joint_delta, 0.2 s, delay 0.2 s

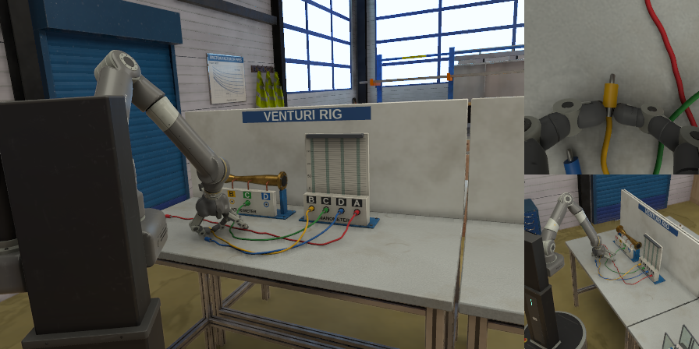R joints -11 47 -47 128 89 58 -65, 537 -174 11, 46 13 -88, 40 -91 7, 7, tips 0 -18 158, 30 115 165, 0 12 160, -30 119 162. Torso joints 786. Base. Camera -824 -317 479, 98 -4 -20, -5 -100 -6

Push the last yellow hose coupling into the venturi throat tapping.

R397453429516495410632493t500519488i500493505m500471481r500487509 B500500500
